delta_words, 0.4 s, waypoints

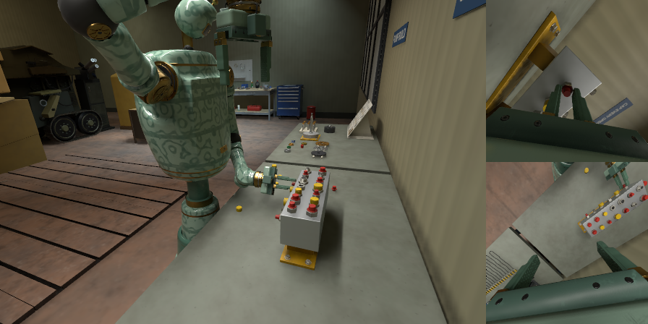R 7 12 565, 0 100 0, 73 0 68, 110. L 181 429 898, 93 1 -37, 20 -86 47, 21. Base. Camera 1395, -1 34 94, 100 4 0

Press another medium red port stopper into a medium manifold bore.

R left 1 L left 30 up 2 away 23 tipleft 4 open 6 B500500500
